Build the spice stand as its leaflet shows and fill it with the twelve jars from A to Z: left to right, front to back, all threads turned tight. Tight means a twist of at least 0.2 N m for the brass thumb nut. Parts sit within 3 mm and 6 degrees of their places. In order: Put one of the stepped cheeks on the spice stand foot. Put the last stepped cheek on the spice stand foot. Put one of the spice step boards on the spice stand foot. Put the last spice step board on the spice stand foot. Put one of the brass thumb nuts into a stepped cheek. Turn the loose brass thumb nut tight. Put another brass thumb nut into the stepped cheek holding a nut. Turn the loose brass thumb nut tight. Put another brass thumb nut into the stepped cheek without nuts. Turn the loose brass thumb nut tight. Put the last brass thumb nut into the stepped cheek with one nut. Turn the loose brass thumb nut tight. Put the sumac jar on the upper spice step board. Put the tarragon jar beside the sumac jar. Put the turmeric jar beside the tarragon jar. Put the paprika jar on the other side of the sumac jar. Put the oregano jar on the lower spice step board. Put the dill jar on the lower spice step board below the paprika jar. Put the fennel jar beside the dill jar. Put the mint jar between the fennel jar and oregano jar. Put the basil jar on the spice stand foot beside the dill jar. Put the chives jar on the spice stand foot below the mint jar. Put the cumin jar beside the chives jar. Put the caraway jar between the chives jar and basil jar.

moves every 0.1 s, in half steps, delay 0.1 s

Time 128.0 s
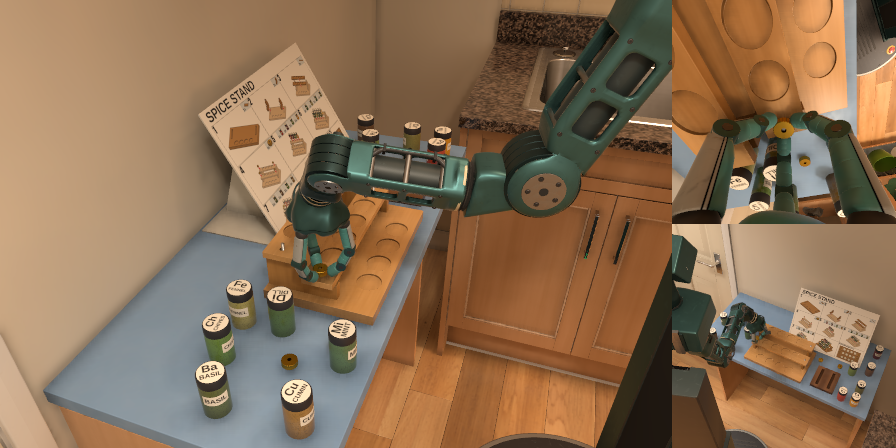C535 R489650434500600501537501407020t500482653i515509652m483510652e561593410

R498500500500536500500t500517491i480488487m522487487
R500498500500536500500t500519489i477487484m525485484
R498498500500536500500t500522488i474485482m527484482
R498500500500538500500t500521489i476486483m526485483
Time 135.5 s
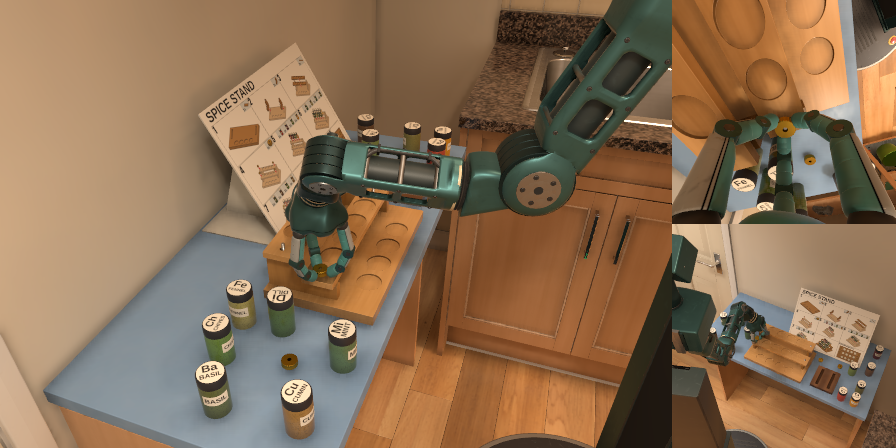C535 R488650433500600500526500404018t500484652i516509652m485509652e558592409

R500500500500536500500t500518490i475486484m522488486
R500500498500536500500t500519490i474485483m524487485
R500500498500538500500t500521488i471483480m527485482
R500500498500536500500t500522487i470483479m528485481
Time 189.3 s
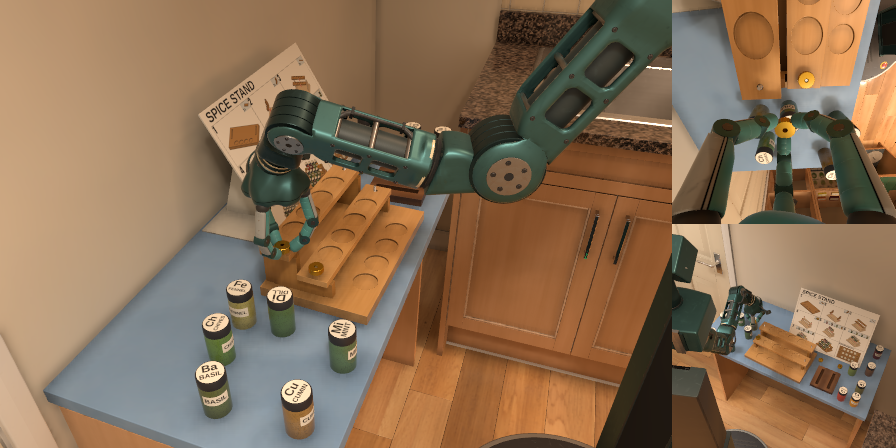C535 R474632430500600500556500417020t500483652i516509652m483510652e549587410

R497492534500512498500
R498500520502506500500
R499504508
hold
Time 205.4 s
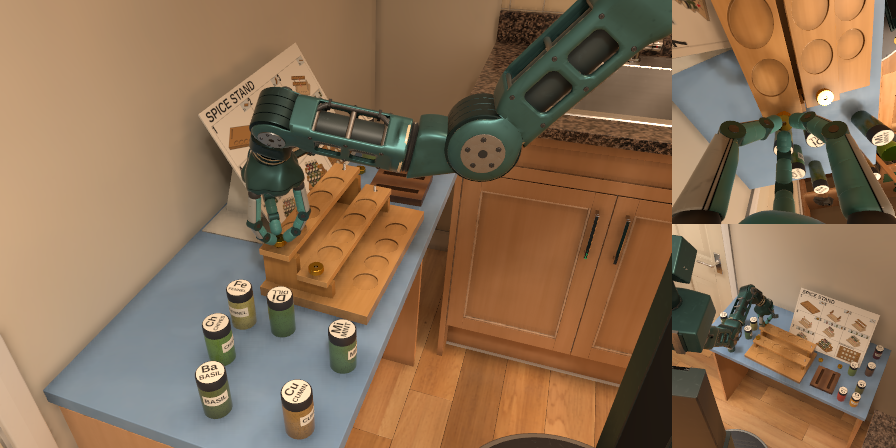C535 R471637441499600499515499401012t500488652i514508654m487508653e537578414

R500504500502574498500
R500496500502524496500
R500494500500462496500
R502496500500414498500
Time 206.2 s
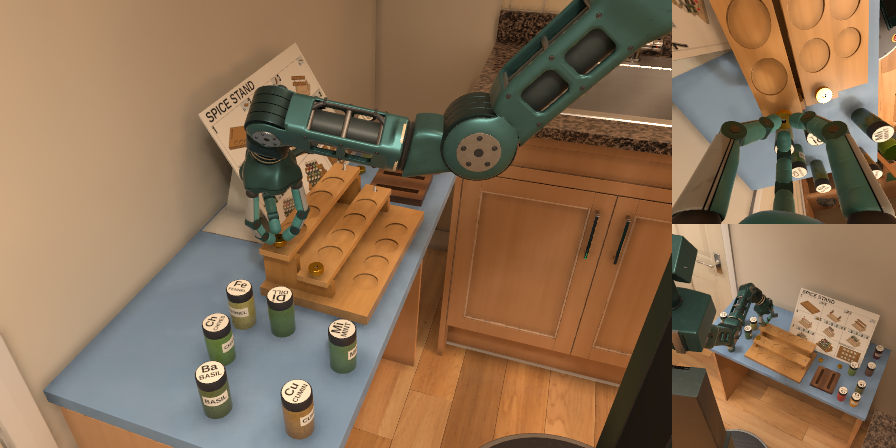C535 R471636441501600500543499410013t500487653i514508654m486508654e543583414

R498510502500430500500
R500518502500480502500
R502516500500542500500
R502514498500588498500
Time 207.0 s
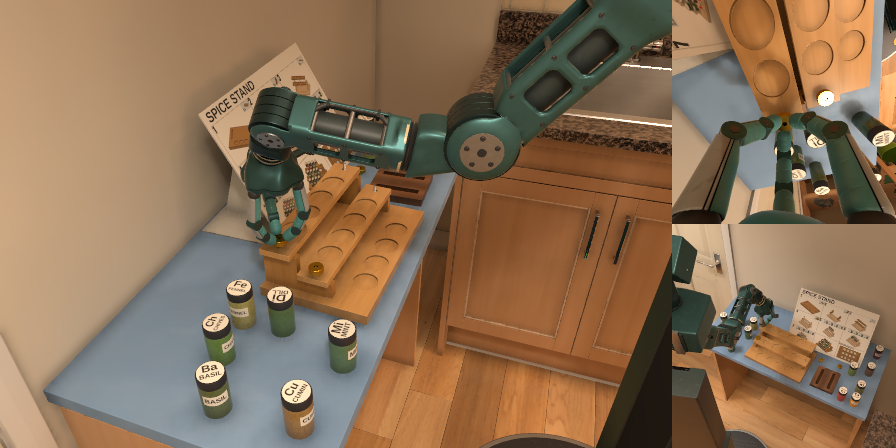C535 R471637441500600499515500401013t500488653i514508653m486508654e537578414

R500504498502574498500t500499501
R500496498502524498500
R500494498500462500500
R502496500500414500500
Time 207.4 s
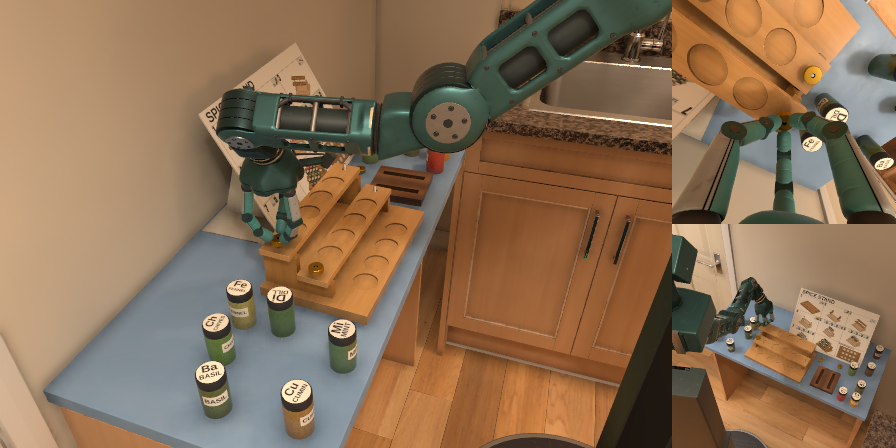C535 R471636441500600500477500403014t500487654i514508654m486508654e533574414

R504498500500390500500
R504498502500382500500
R502500502500382500500
R500502504500390500500
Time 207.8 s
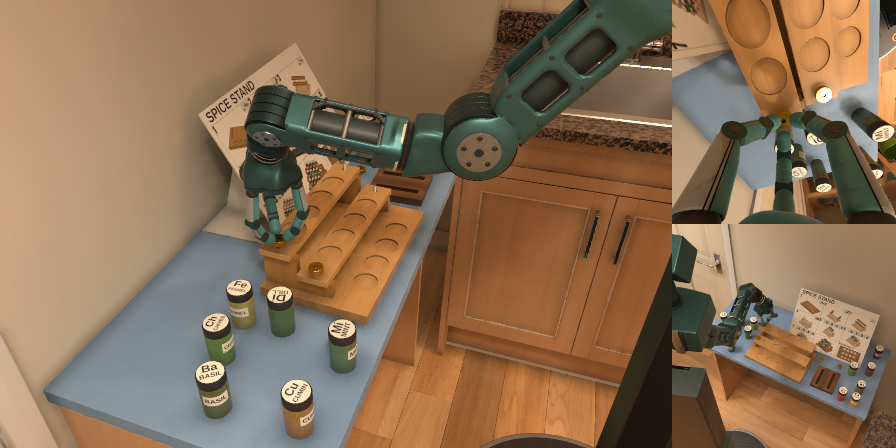C535 R471636440501600499542499409014t500487654i515508654m486508654e543583414

R498510502500430502500
R500518502500480502500
R502516500500540500500
R504514498500588498500
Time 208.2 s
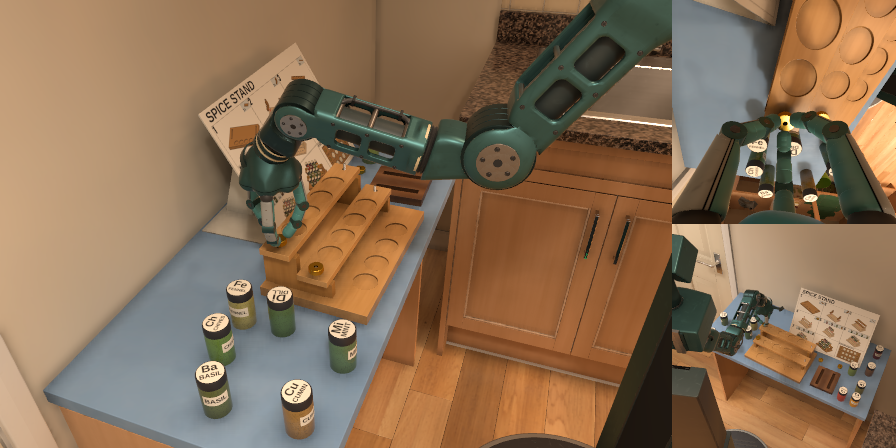C535 R471637441500600500581500441014t500487654i515508654m486508653e549586416

R502514500500614498500
R500514500500620498500m499501501
R502512500500622498500
R504510498502614498500
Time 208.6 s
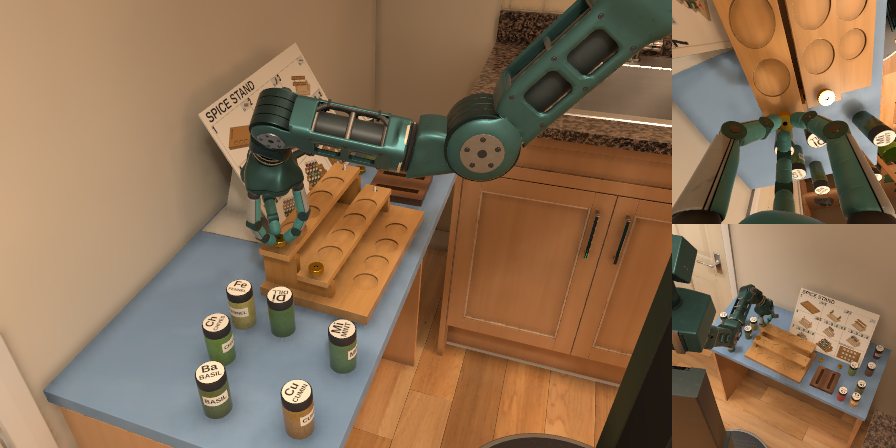C535 R471637441499600499525500403014t500487653i515509654m486508653e541581414

R502502498502576496500
R502494498502524496500
R502494498500462498500
R502496498500414498500
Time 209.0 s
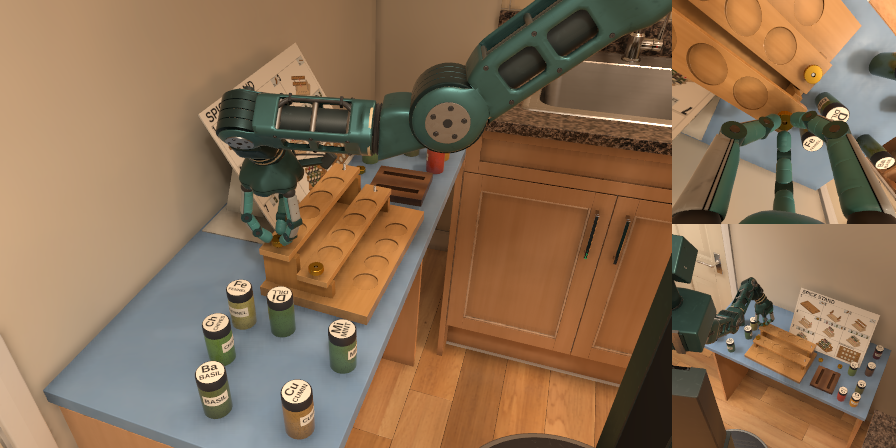C535 R471636441500600500477500403015t500486654i515509654m486508654e534575414

R504498500500388500500
R504498502500382500500
R502500504500382500500
R498502502500390502500
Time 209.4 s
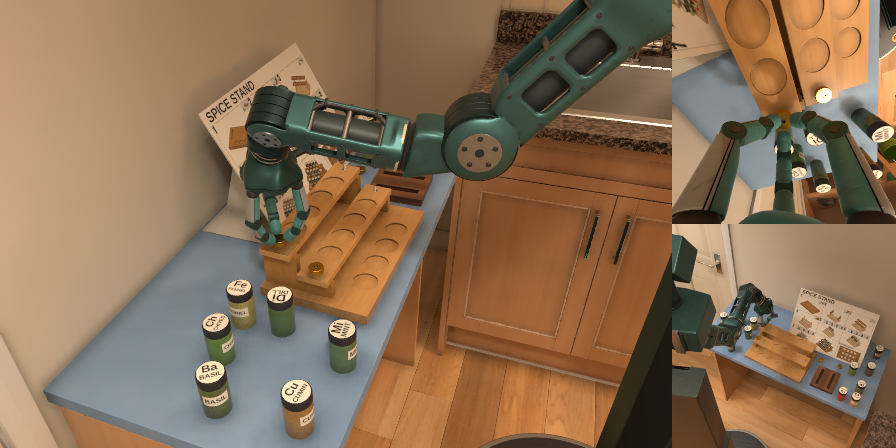C535 R471636441501600500551499414015t500487654i515508654m486508654e546584415

R498510502500428502500
R500518502500480502500
R502516500500542500500
R502514500500590498500
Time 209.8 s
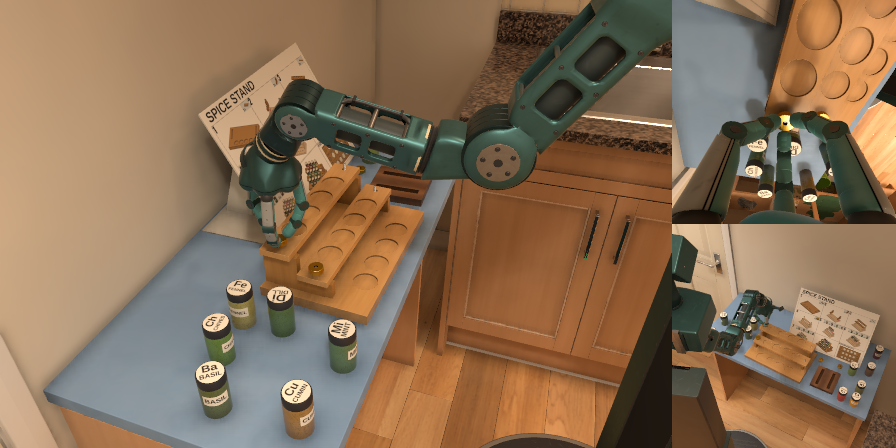C535 R471637441499600500580501439014t500487654i514508653m485508654e548586416

R500514498500614498500i502501501
R500514498500620498500
R500514498500622498500
R500512498500614498500
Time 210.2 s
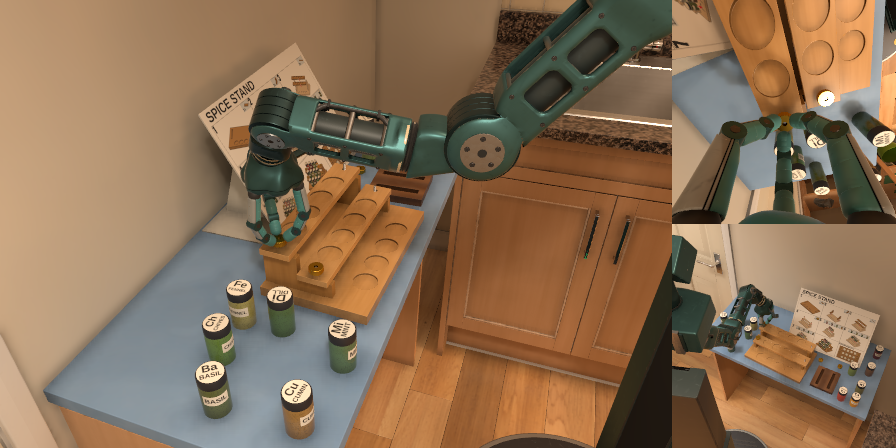C535 R471637441500600500525500403014t500487653i514508653m485508654e541581414

R500502498502574498500
R500496498502524498500
R500494498502462498500
R502496500500414500500
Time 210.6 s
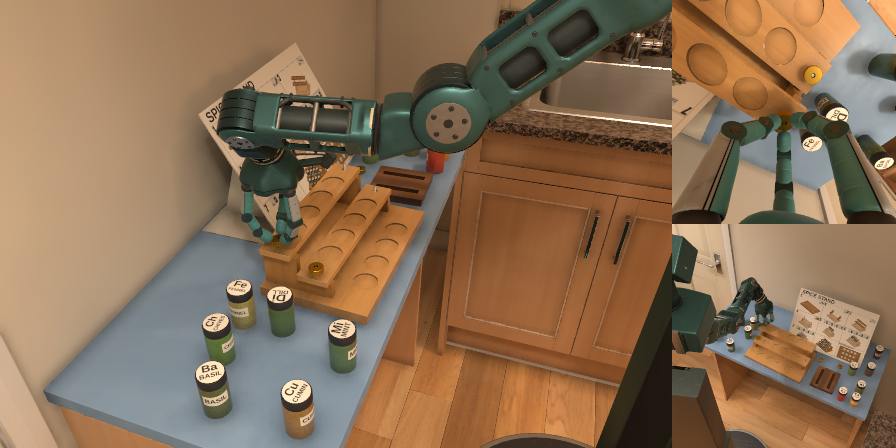C535 R471636441500600500474500403015t500486654i515509654m485508654e532573415

R504498500500388500500
R504498502500382500500
R502500502500382500500
R500500504500390502500
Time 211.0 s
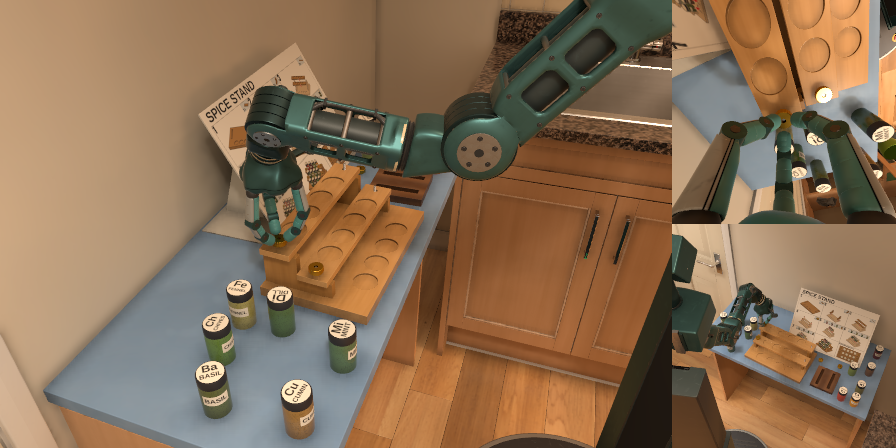C535 R471636441501600500552499414015t500487654i516509654m485508654e546584415

R498500504500430502500
R500500502500472502500
hold
hold
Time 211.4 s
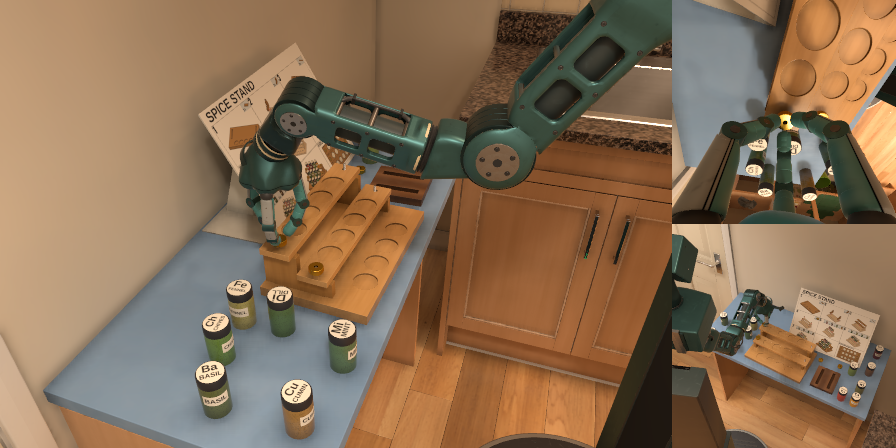C535 R471636441500600500582500443015t500487654i516509654m485508654e549586416

hold
hold
Rt500501499i495497499m504498499
hold
Ri496497498m504498498
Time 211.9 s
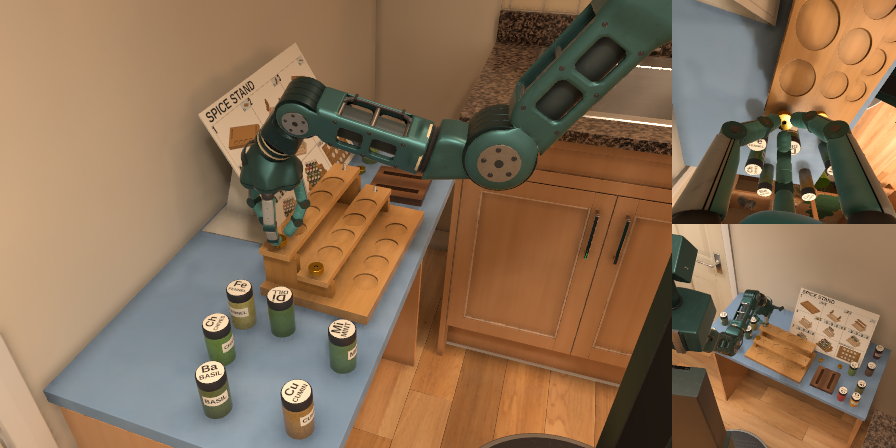C535 R471636441500600500582500443012t500487653i514508654m487508654e550587416

Ri498499499m502499499
hold
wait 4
R500510500
R500518500500508500500
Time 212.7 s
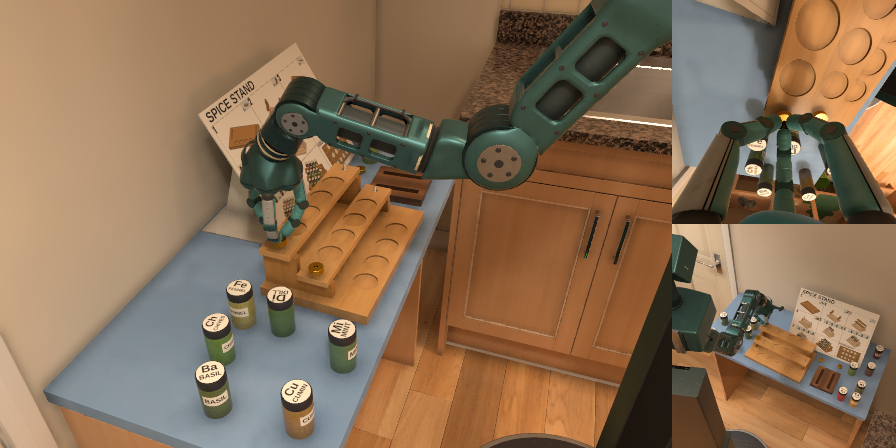C535 R471636441500600500582500443008t500488653i510506652m490506652e549587416

R502518498500546498500
R502518498500588498500
R500516498500612498500
R498516500500618498500i502501502
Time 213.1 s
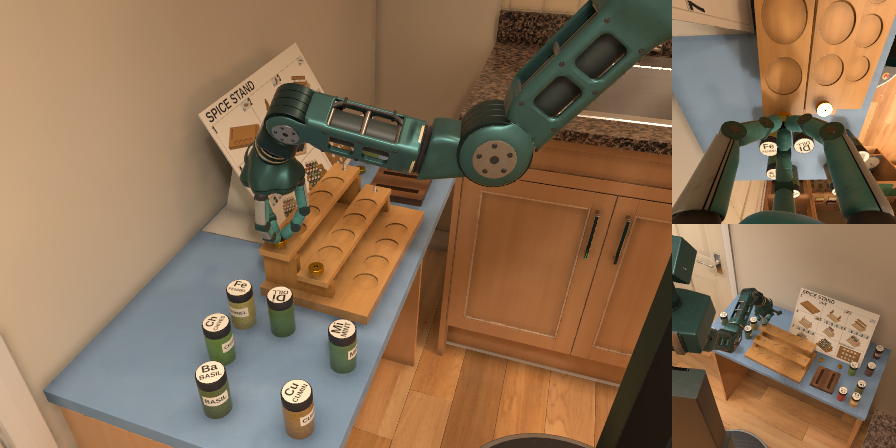C535 R471636441499600499544500410006t500488653i509505651m490506652e544583414

R498516500502620498500
R500514500502614498500
R500506500502574498500i502501502
R500498500500522498500
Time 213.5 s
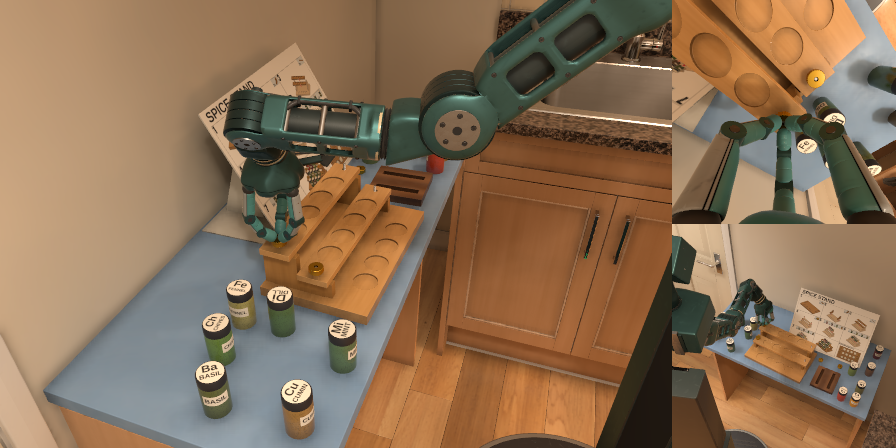C535 R471636441499600500477500403006t500488653i509505652m490506652e533574414

R498496500500460498500
R500498500500412498500i502501501
R504500500500388500500i502501500
R506500499500382500500
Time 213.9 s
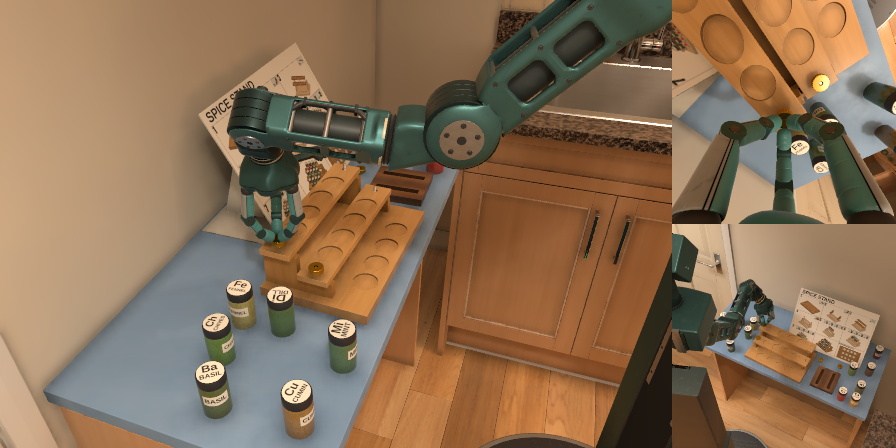C535 R471636441501600500522499403008t500488653i511506653m490506652e540580414

R502500502500382502500i500500499
R498502502500390502500
R498510502500428502500
R500516502500478502500
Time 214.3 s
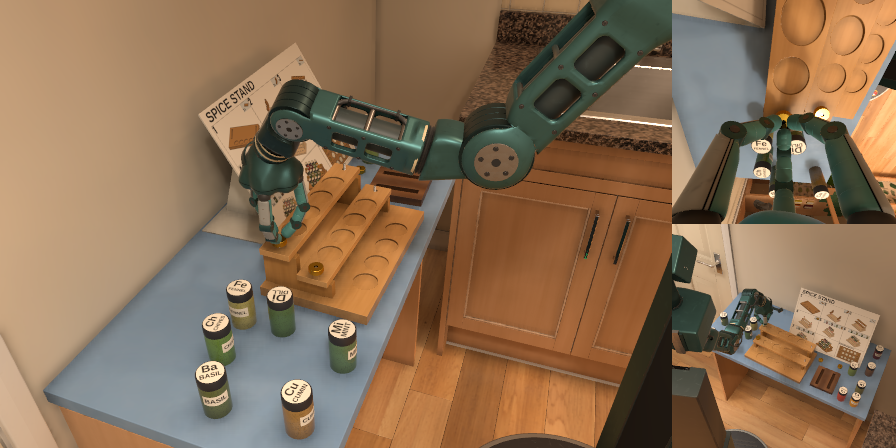C535 R471636441500600500579500438008t500488653i511506652m490506652e548586415

R502516502500542500500i499500501
R502516500500590498500i498499500m499501501
R500516500500614498500i498499500
R500516500500620498500
